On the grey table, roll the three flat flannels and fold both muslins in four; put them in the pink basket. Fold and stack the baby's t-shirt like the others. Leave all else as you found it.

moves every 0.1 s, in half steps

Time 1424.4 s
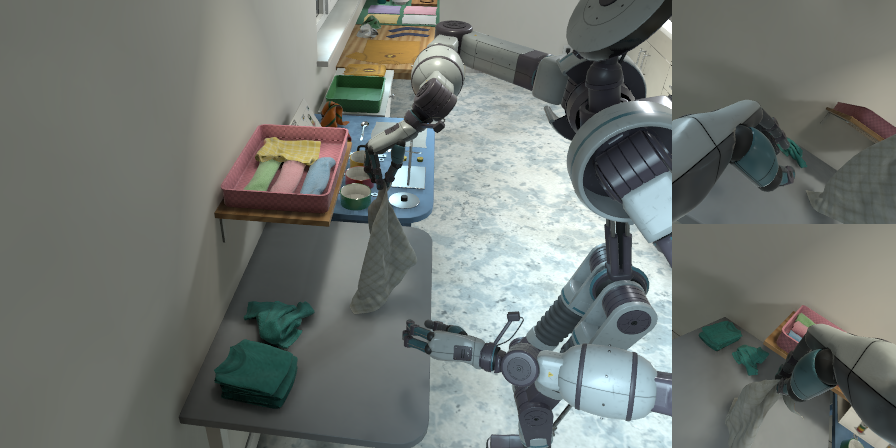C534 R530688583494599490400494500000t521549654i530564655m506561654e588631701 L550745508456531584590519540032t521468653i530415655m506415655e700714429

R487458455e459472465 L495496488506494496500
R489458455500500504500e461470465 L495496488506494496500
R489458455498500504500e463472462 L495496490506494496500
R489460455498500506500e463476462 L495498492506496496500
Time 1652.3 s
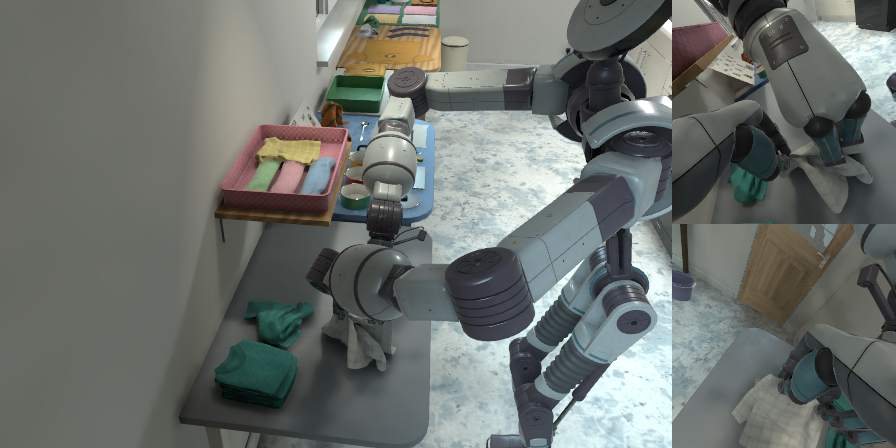C534 R528749521500600500476500403000t519551652i526568654m506563652e552652651 L503749527500600500493500400000t520449651i528431654m506435652e559645422

R519468511e503478518 L519466507
R521468511 L521468507
R521466511 L519466509
R521466511 L519468509
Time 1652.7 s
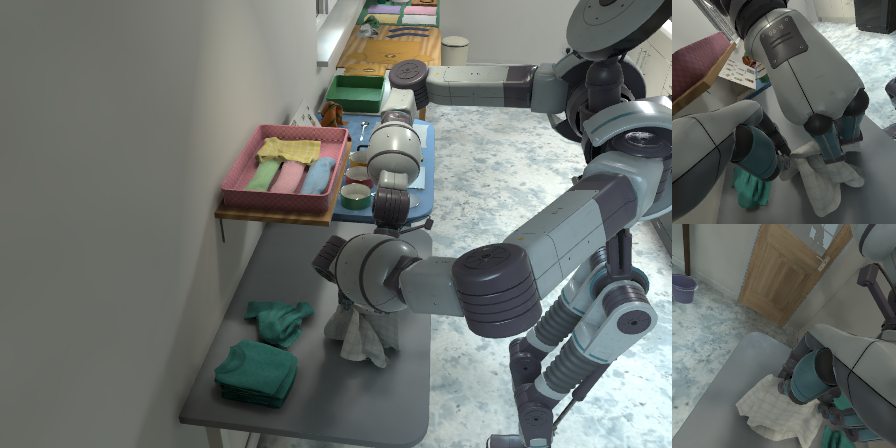C534 R532742524500600500476500403000t519551652i526568654m506563652e553648655 L507742528500600500493500400000t520449651i528431654m506435652e561641419

R521470511 L519470509
R519468511 L519466509
R521468511 L519468509
R521468511 L519466507e506476494
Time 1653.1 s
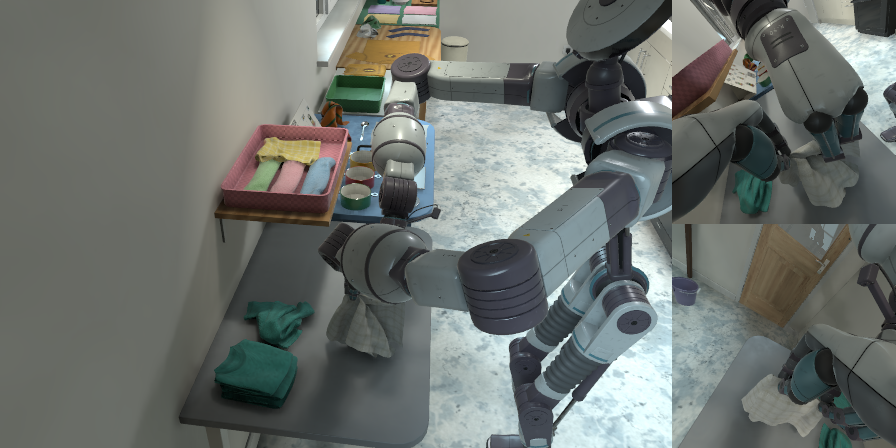C534 R536736526500600500476500403000t519551652i526568654m506563652e555644659 L511736530500600500493500400000t520449651i528431654m506435652e562638418

R521466509 L519468507
R518464505e505472510 L516466505
R516462503e503470508 L516468503
R516462501e502472506 L514464501
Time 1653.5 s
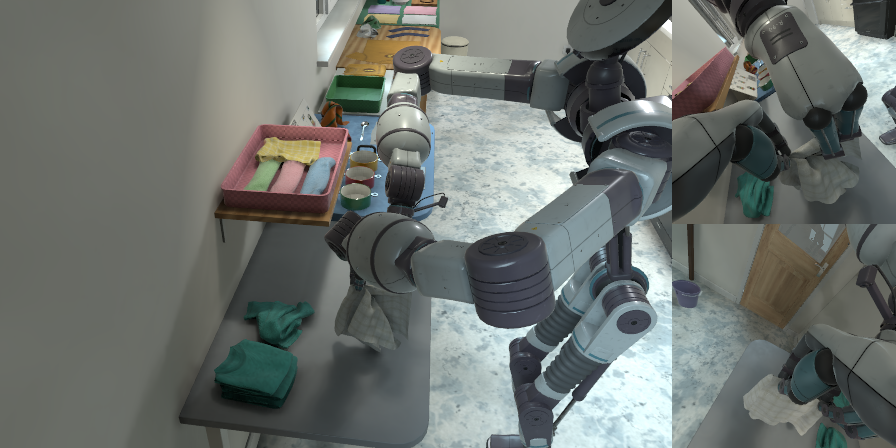C534 R540728527499600500476500403000t519551652i526568654m506563652e556639661 L514729531500600500493500400000t520449651i528431654m506435652e564633416

R516464501e502478506 L518468501
R514460501e502474506 L514464501
R516460501 L516466503
R518462501 L516468501
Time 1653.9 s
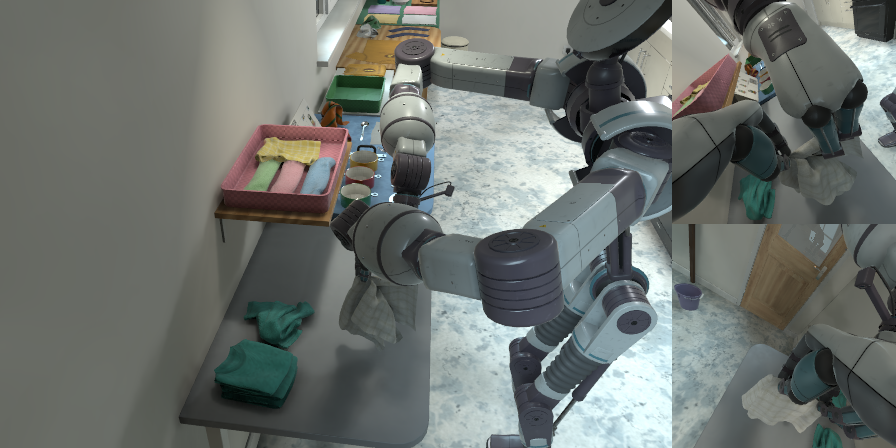C534 R543721527500600500476500403000t519551652i526568654m506563652e556635663 L518722531500600500493500400000t520449651i528431654m506435652e566631414

R514464501 L512468501
R508480499 L506482500
L504496500
hold
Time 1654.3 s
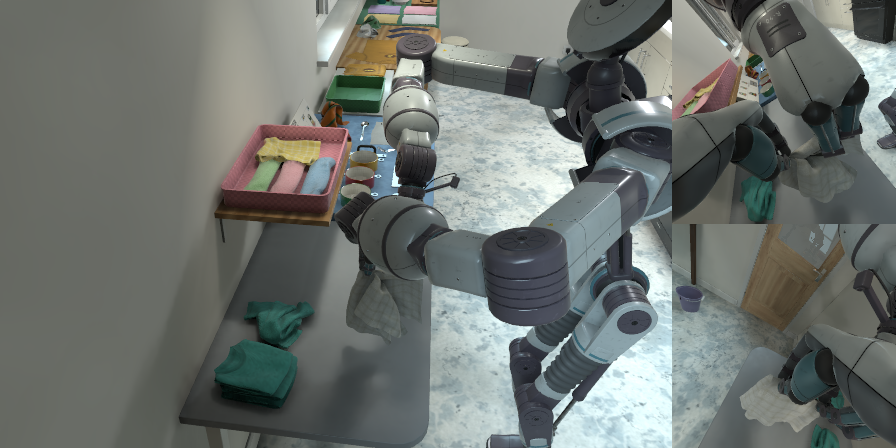C534 R545716527500600500476500403000t519551652i526568654m506563652e557632664 L520718531500600500493500400000t520449651i528431654m506435652e568630413

hold
hold
hold
hold
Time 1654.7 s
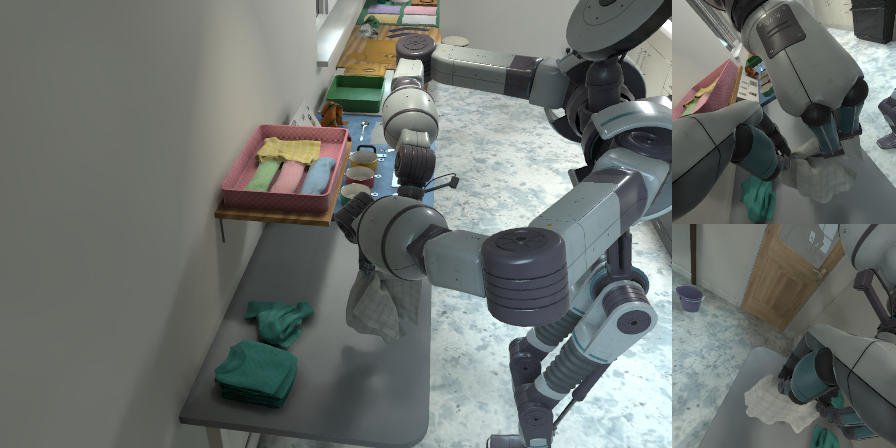C534 R545716527500600500476500403000t519551652i526568654m506563652e557632664 L520718531500600500493500400000t520449651i528431654m506435652e568629413

hold
hold
hold
hold
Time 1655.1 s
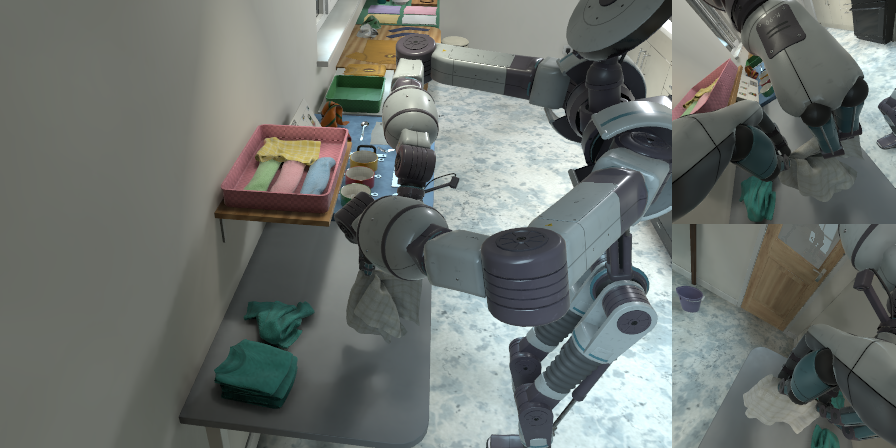C534 R545716527500600500476500403000t519551652i526568654m506563652e557632664 L520718531500600500493500400000t520449651i528431654m506435652e568629413

hold
hold
hold
hold
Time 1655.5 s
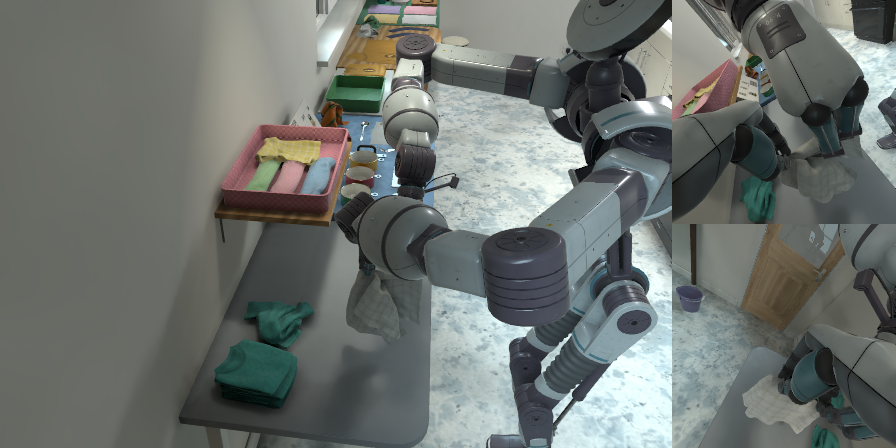C534 R545716527500600500476500403000t519551652i526568654m506563652e557632664 L520718531500600500493500400000t520449651i528431654m506435652e568629413

R493504482 L491504483
R486506465 L484506465
R481510453 L481510453
R481510453e481504455 L481510453
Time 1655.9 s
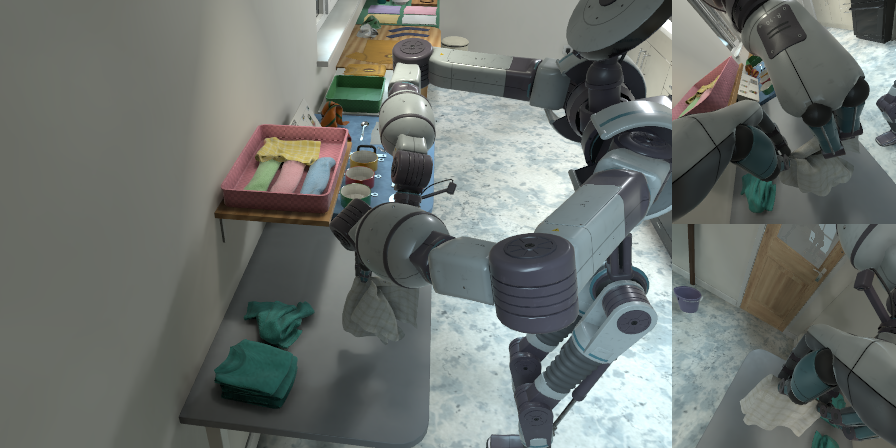C534 R542717521500600500476500403000t519551652i526568654m506563652e554633658 L517719524500600500493500400000t520449651i528431654m506435652e570631411

R481510455e481504455 L483510455
R483506457e483504457 L483508457
R485512461e483512461 L485512459498500500500
R489512461 L489512461
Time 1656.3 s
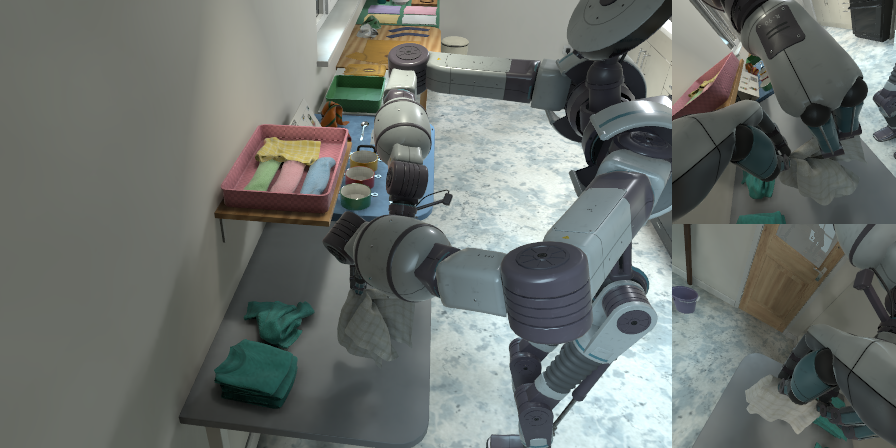C534 R539719512500600500476500403000t519551652i526568654m506563652e550634649 L513721516500600500493500400000t520449651i528431654m506435652e574632407

R498518464 L498518464
R504522468 L504524466
R512528469 L510526469
R516530473 L516528473
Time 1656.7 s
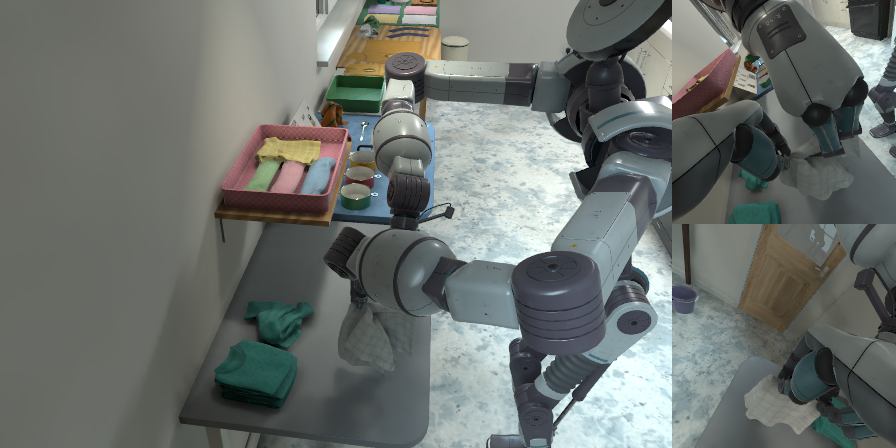C534 R540725505500600500476500403000t519551652i526568654m506563652e548639642 L514726509500600500493500400000t520449651i528431654m506435652e578635405

R518530477 L520526477
R523528478 L524526476
R529526482 L529522482
R535522488e499520486 L535520486
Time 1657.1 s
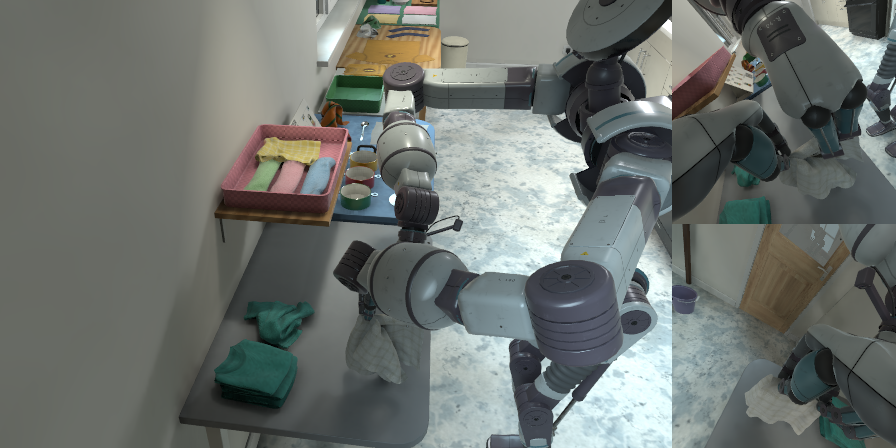C534 R545730501500600500476500403000t519551652i526568654m506563652e547644638 L520731505500600500493500400000t520449651i528431654m506435652e583637401

R541520491e499520490 L539516491
R544520495e502522494 L544516495
R542522499 L542516499
R536520506 L536518504
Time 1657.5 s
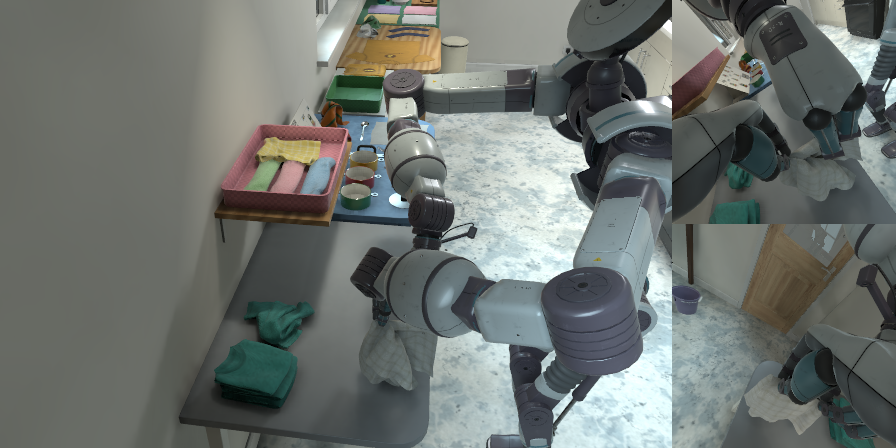C534 R553734500500600500476500403000t519551652i526568654m506563652e547649636 L528734504500600500493499400000t520449651i528431654m506435652e588637398

R531526516496500502500 L531522516496500498500
R524528526490500503500 L524526526492500501500e479496511
R521532537488500503500 L519526539490500501500e463494521
R515530541488500503500 L515526541492500501500e460496525
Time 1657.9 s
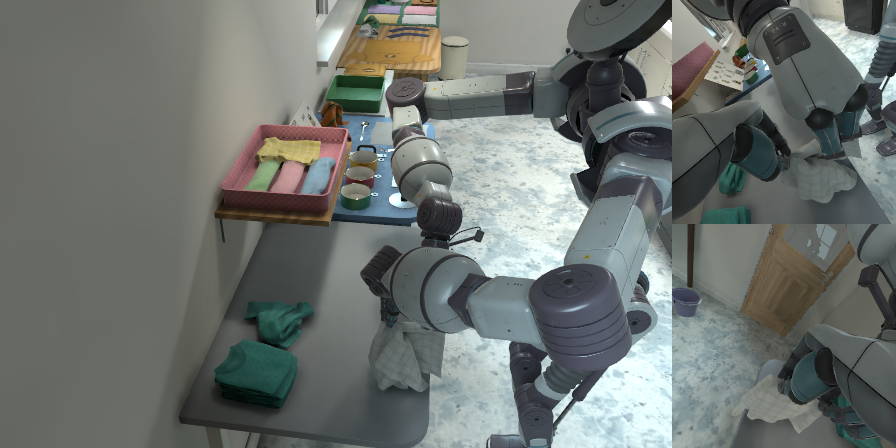C534 R558740506498600494476494403000t519551652i526568654m506563652e551658644 L533740509500600494493494400000t520449651i528432654m506435652e584637400

R510520529 L510518527494500500500
hold
R502500498500500500500
hold
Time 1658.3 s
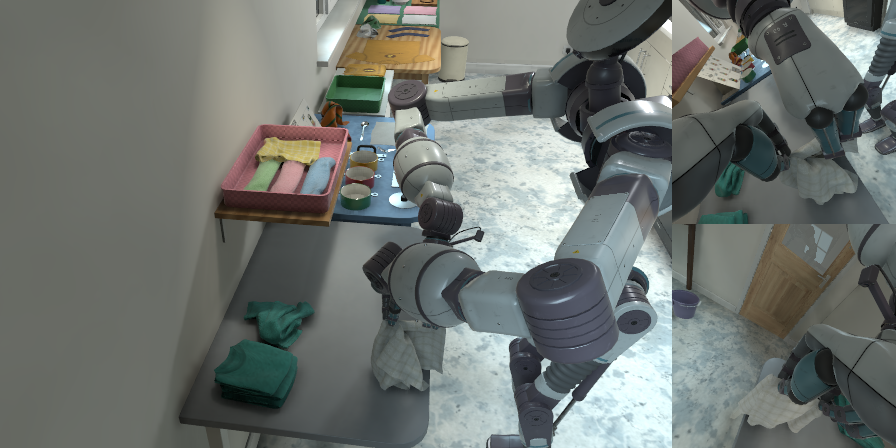C534 R559741508497600492476491403000t519551652i526568654m506563652e553661649 L534741511499600492493492401000t520449651i528432654m506435652e581637403

R500502498
hold
hold
R498500502 L500500502
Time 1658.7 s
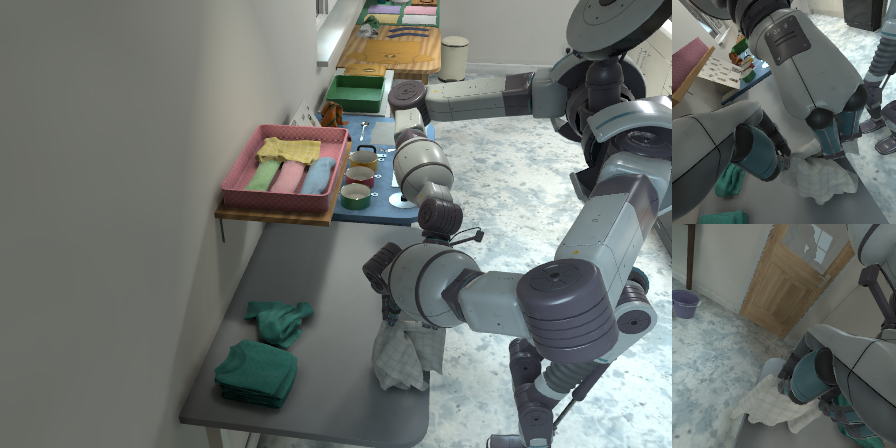C534 R559742508498600492476491403000t519551652i526568654m506563652e553662649 L534741512499600492493492401000t520449651i528432654m506435652e581637403

R498500502 L500500502
hold
hold
hold
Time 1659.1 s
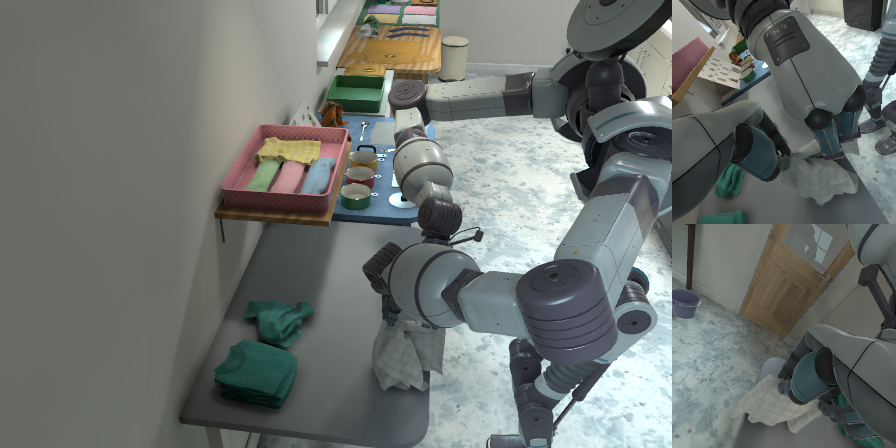C534 R559742508498600492476492403000t519551652i526568654m506563652e553661649 L534741512499600493493493401000t520449651i528432654m506435652e581637403

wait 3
R500502502 L500502502
R503514514494500500500 L501514514498500500500
R504526528490500503500 L504526528494500500500
R505536538488500503500 L506534536492500501500
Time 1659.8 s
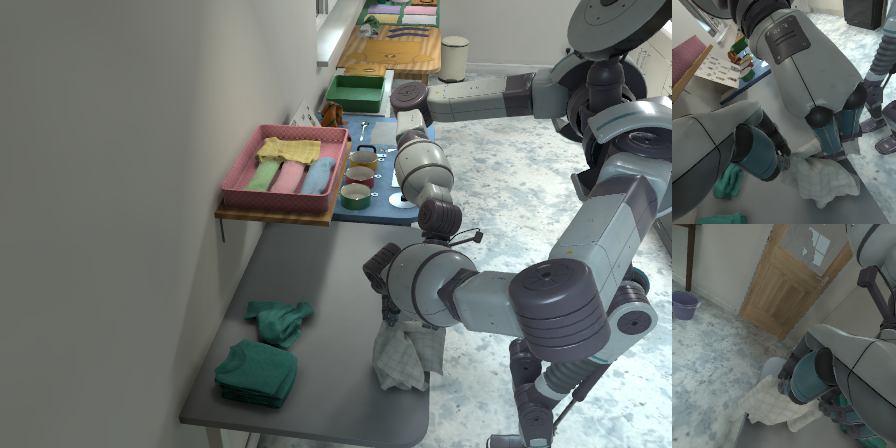C534 R559744510497599489476488404000t519551652i526568654m506563652e556665654 L534744514500600491493491401000t520449651i528432654m506435652e577638405

R503534540488500503500 L505532538492500501500
R507536538488500503500i503480492e542538553 L504534536492500501500
R506536536488500503500e544538551 L504534534494500500500
R506534534488500503500e546538551 L506534534494500500500
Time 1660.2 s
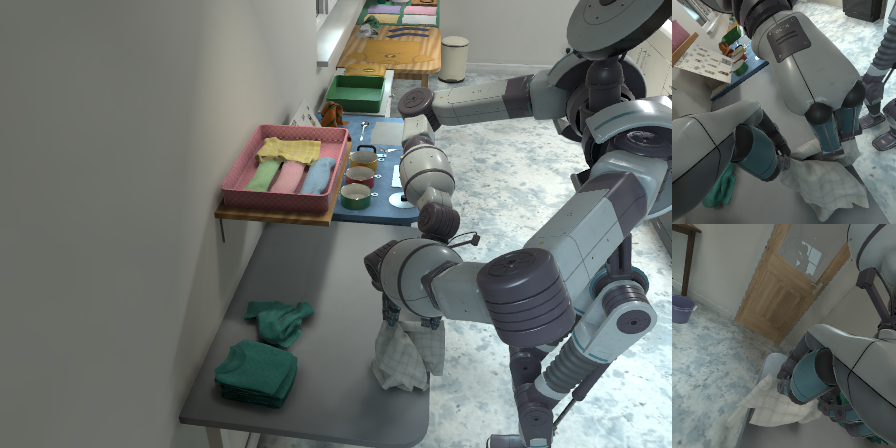C534 R560751518495598481476480405000t520551652i528567654m506563652e564673664 L535751521499599485493485401000t520449651i528432654m506435652e568639413

R504536536488500503500i501480491e548540551 L506536534494500500500
R504534536488500503500e547536547 L504534536492502503500
R505534538488500503500e547534545 L504532536492500503500e464522537
R504534536488500503500t504528487e549532543 L504532536492500501500e472534532
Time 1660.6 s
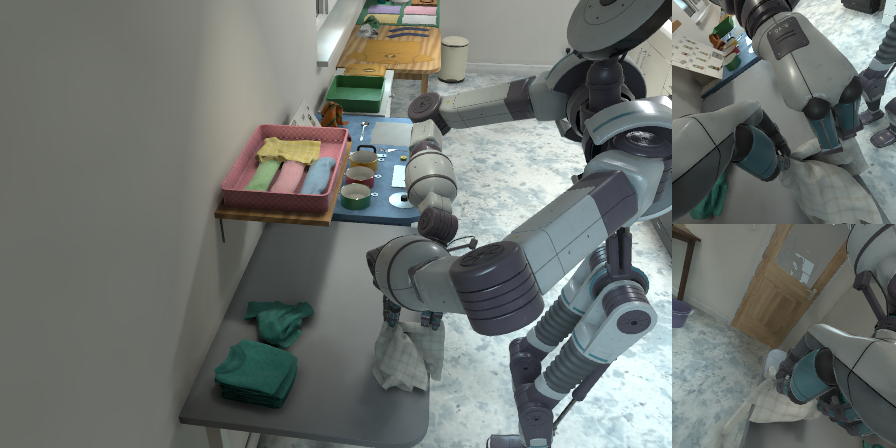C534 R561758525493596473477472407000t522550652i530566654m506562652e574681674 L536758528499598480493480402000t520449651i528432654m506435652e560642421

R506536536488500503500e549530541 L506534534494500500500
R504534534488500503500e549526537 L504532534494500502500
R504536536490500503500e549526535 L506532536494500502500
R504534536490500503500 L506532536492500501500e475536538
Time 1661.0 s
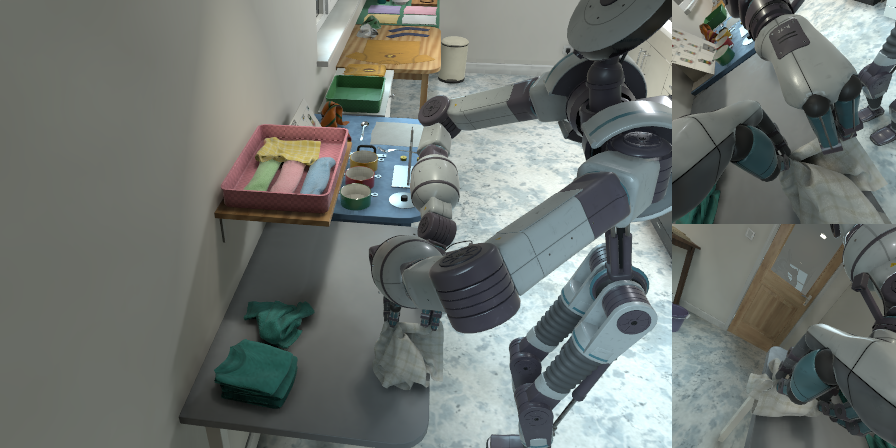C534 R562765531491593465478464409000t522551652i530566654m506562652e584686682 L537765535498597475493475403000t520449651i528432654m506435652e554647428

R504532536490500503500 L504532534492500501500e484548531
R504530534490500503500 L504530532494500500500e486544529
R504528532 L504526532496500502500e482526533
R506528530494500500500 L506526530496500500500e480522535
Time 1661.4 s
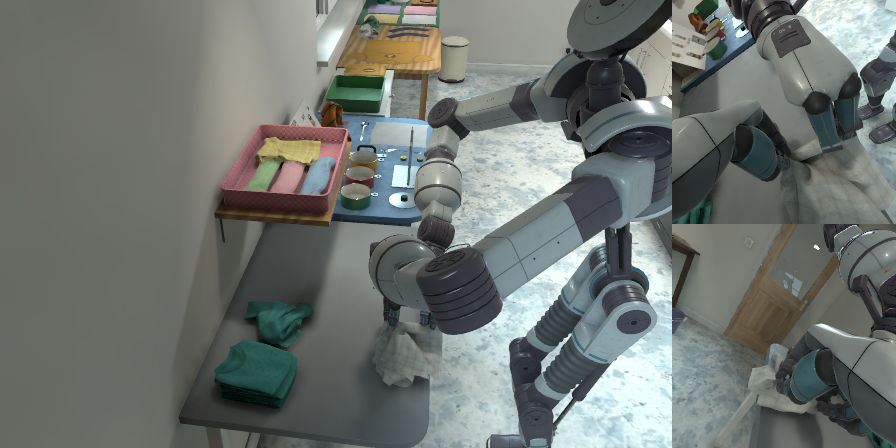C534 R563771538489591460478458412000t522550652i530566654m506562652e592690687 L538771541498596471494471405000t520449651i528432654m506435652e550655435

R504526530 L506526530496502500500e488534529
R504526530496500500500 L502524530496502500500e494546524
R504526530496500500500 L504526530496500500500e494542526
R504526530494500500500 L504524530494500502500e488528533
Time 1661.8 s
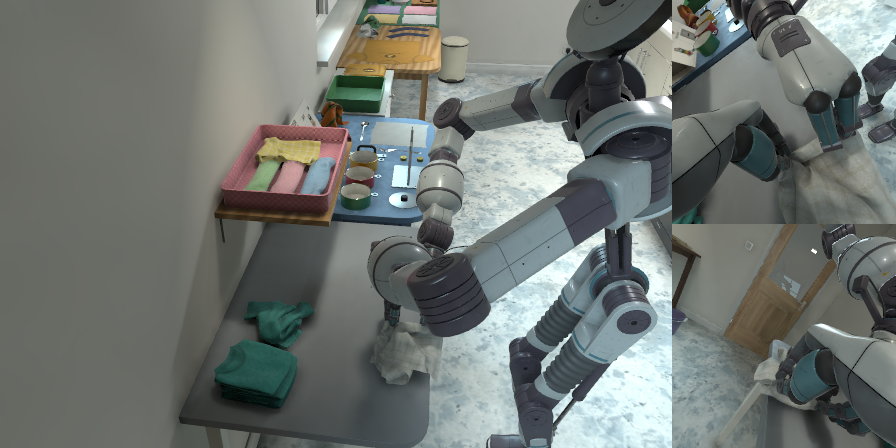C534 R564776544489590457479455413000t521550652i530566654m506562652e597691691 L539776547499595468493468406000t520449651i528432654m506435652e548663441

R502522528494500502500 L504520530496500502500e484518535
R503516520 L503516518
hold
L498498500500500502500
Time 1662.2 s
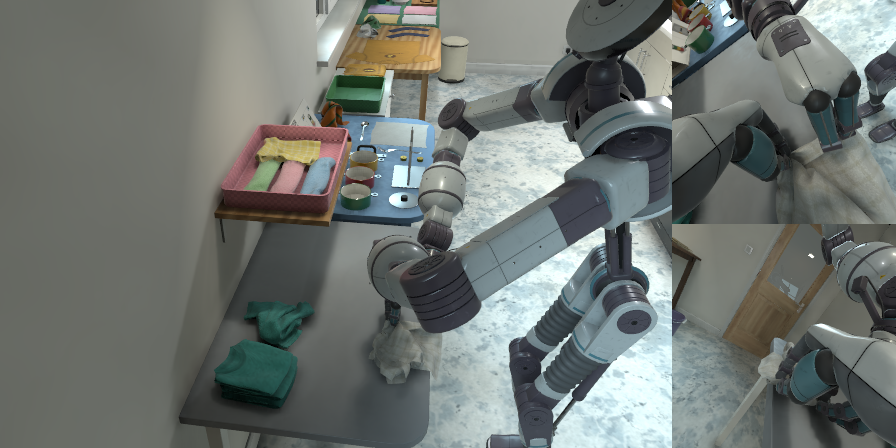C534 R564779548488588454479453414000t521550652i530566654m506562652e601692693 L539779551498594466493466406000t520449651i528432654m506435652e546666446

hold
hold
hold
L500500500
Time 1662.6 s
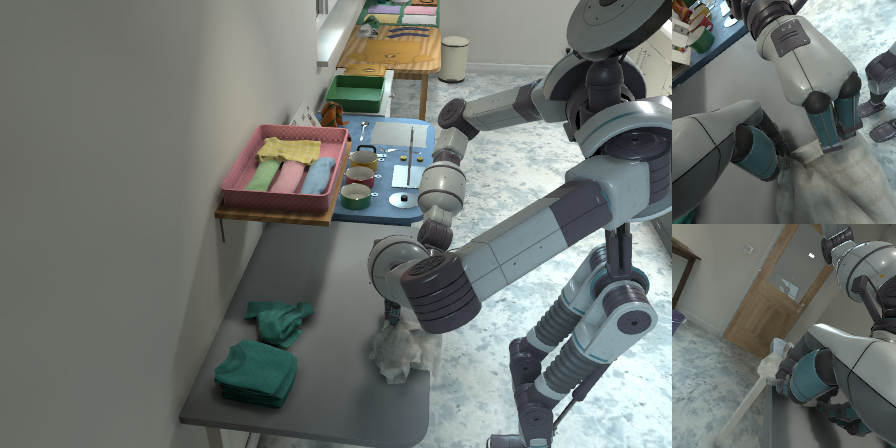C534 R564779548488588455479453414000t521550652i530566654m506562652e601692693 L539779551497594466493466406000t520449651i528432654m506435652e546666446

hold
R502500498 L502500496
hold
hold
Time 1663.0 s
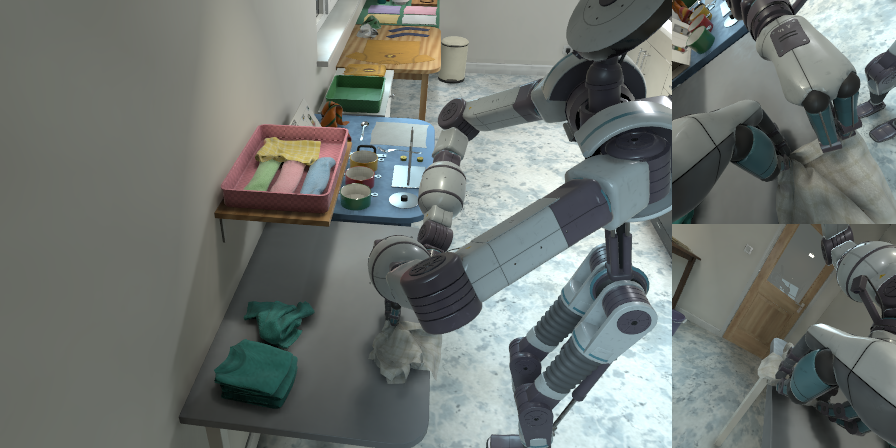C534 R564779548488588455479453414000t521550652i530566654m506562652e601693693 L539779551497594466493466406000t520449651i528432654m506435652e546666446

hold
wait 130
R498498498t503525490i499483493m500496498 L500500498t505477490i501517493m500504498
R498496494t502513496i499491497m500501500 L500498494t503489496i502509497m500499500
R497496492t500497500i499503500m500509502 L499498492t502505501i502497500m500492502
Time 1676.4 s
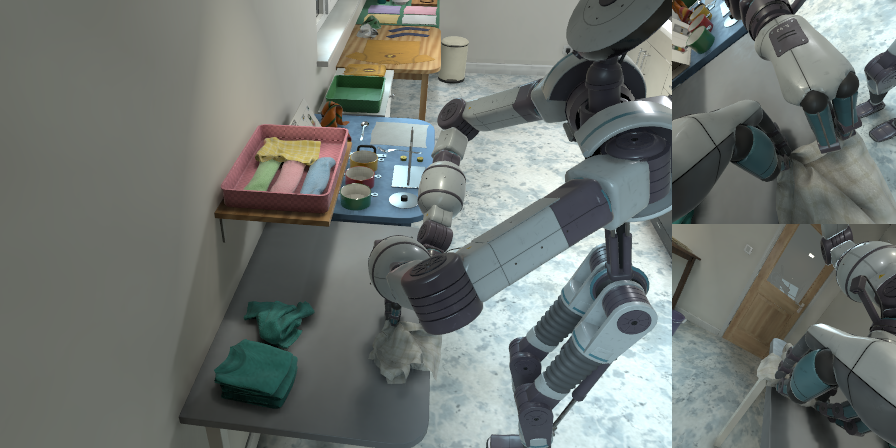C534 R564779547488588454479453414000t521550652i531567655m506564653e601692693 L539779550497594466493466406000t521449652i529431654m506434652e546665445

R500498494t500496501m500506502 L499498492t501506502i501497501m500494503
R500498494t501492501i499505500m500508502 L500498494t501511502i500493501m500492502
R500496494t500495501i500503501m500503501 L500498494t500506501i500497500m500497500
R498496494t500495500i500505500m500505500 L500498494t500506500i500496500m500496500
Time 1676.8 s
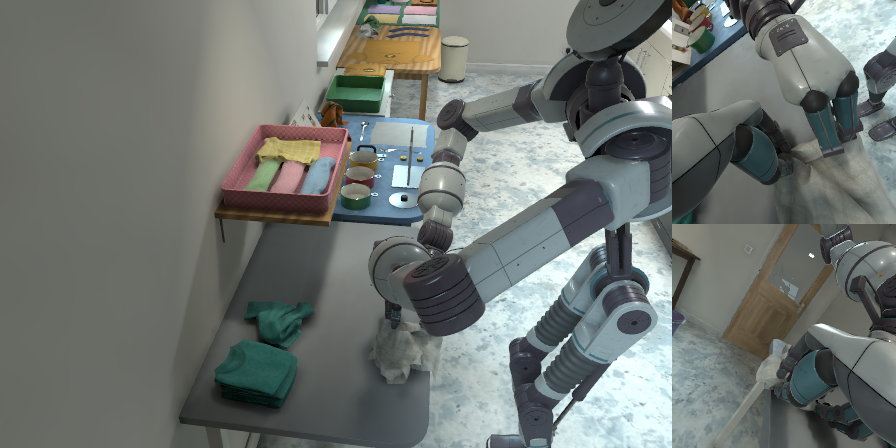C534 R564778546488588455479453414008t521544653i530572655m506572655e600693692 L539778549497594466493466406012t522458653i530426654m506426654e547665444

R498494498t500499500i500501500m500501500 L500494496t500501500i500499500m500499500
R501484516t500496500i500504500m500504500 L501480512t500503500i500496500m500496500
R506474534500502500500t500499500i500502500m500501500 L504464524502498500500t500501500i500498500m500498500
R510470533498510500500t500496500i500504500m500504500 L503456516508492499500t500504500i500495500m500496500e522512474
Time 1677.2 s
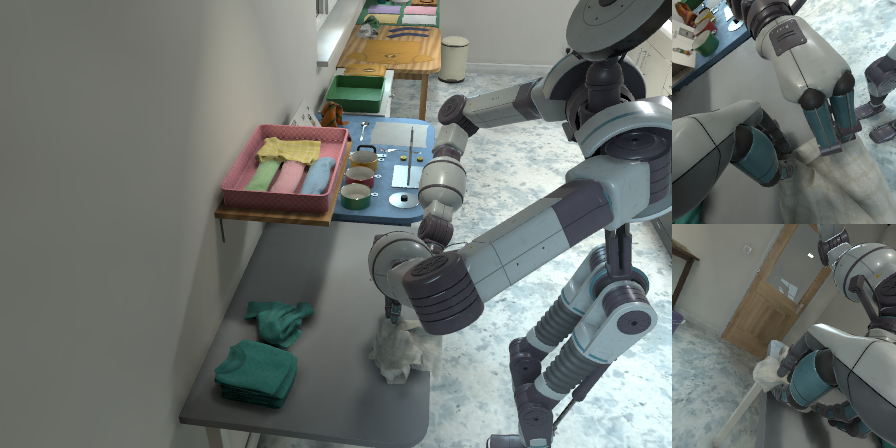C534 R564774550488588455478453414014t521541653i530575654m506575655e601690695 L540773551498594467494467406018t521461653i530423654m506423654e546664444

R514470523496520502500t500493500i500507500m500507500 L498458494516486501500t500507500i500493500m500493500e554534434
R515472513494526502500t500490500i500509500m500510500 L494462474520482501500t500510500i500491500m500491500e574546415
R515472511494528502500t500489500i500511500m500511500e624566520 L496460470522480502500t500511500i500490500m500490500e578544416
R513468513494528504500t500491500i500509500m500509500e619558510 L492458470522480502500m500493500e583538422
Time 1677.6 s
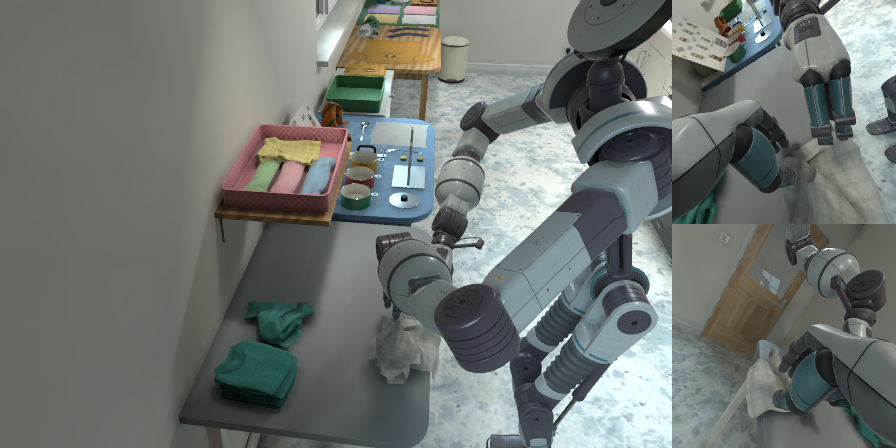C534 R567768553479587455464450421037t521529653i530587654m506587655e621699700 L539765548500598480507480402040t521472653i530411654m506412654e559671430

R513470515494528504500e619558504 L492462474522480502500e583538430
R513472515492528505500e622560494 L492464476522480502500e584538436
R511474513494528504500e613554488 L494466476522480502500e578534444
R507482510496518504500e577536489 L497476480e554520464
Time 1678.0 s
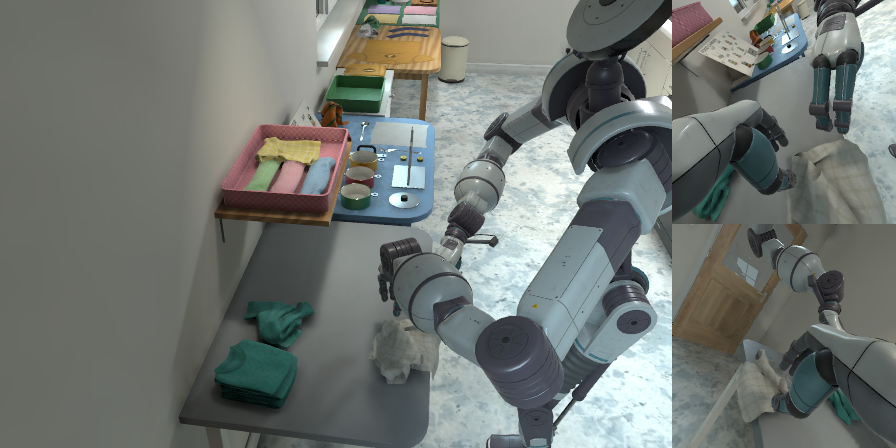C534 R569762556470584456451446431044t521526653i530590655m506591655e643709700 L537757544501600495520495402045t521474653i530409654m506409654e575678417

Re537518491
hold
L496502502
hold
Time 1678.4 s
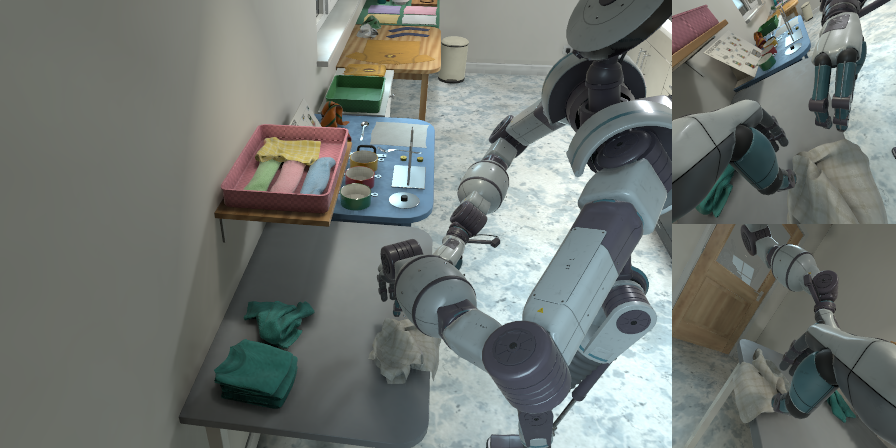C534 R568762556468584456451446432044t521526653i530590655m506591655e647711699 L537757544501600496520496402045t521475653i530409654m506409654e578679415

hold
R504498498
hold
R500500498 L500500500
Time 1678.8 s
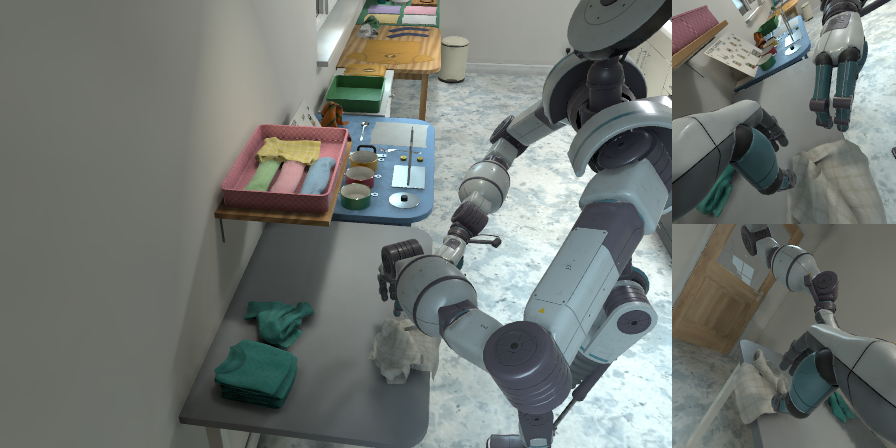C534 R569762556468584456451446432044t521526653i530590655m506591655e648711699 L538757544501600496520496402045t521475653i530409654m506409654e578679415

hold
hold
hold
R506500498500506502500t500497500i500502500m500502500e520512493 L508498493506494502500t500503500i500497500m500497500e535526488
R510502497498510502500t500494500i500506500m500506500e539524485 L515498483508490503500t500507500i500494500m500494500e568548475
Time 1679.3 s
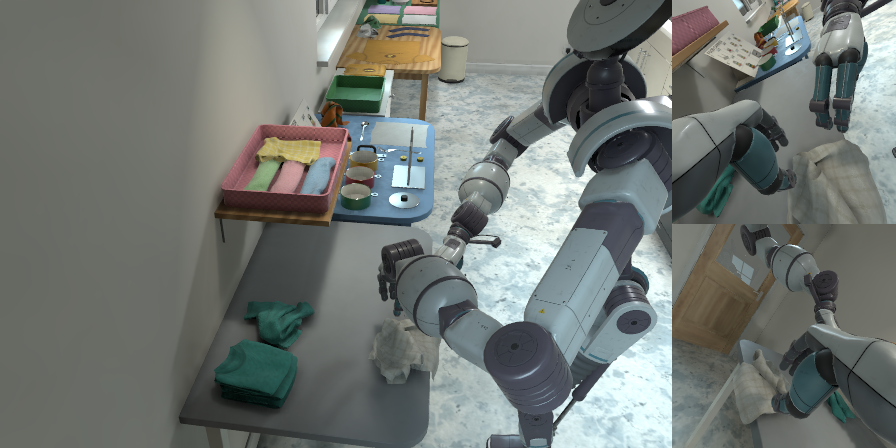C534 R569762555467584456451445432045t521525653i530591655m506591655e649712699 L538756544500600497521497402046t521475653i530409654m506408654e580681414

R516502495496512504500t501491500i500509500m500509500e551530480 L522500474510488505500t500510500i500491500m500491500e584554470
R516502495498512504500t501490500i500510500m500510500e553530480 L520498473511488507500t500510500i500491500m500491500e584546470
R514502495498514504500e554530476 L520498475511488507500e586542474
R512502495498514504500t500496500e556530474 L518500475510486505500i500497500e589538476
